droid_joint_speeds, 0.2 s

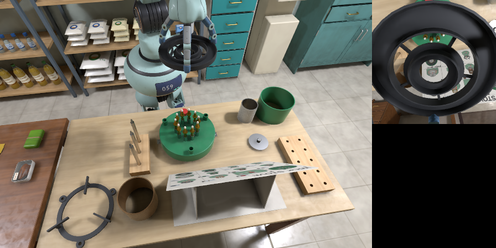R joints 8 -7 111 1 71 -36, 348 -46 455, 0 0 -100, 88 47 0, 142, tips 0 -88 143, 76 44 143, -76 44 143. Torso joints 317. Base. Camera 778 -304 766, -52 30 -80, 51 86 -1

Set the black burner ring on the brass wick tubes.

[0.00, 0.13, 0.33, 0.00, -0.46, -0.01, 0.00, 0.000, 0.000, 0.000, 0.000, 0.000, 0.000, 0.000, 0.000, 0.000, 0.000, 0.000, 0.000, 0.00]
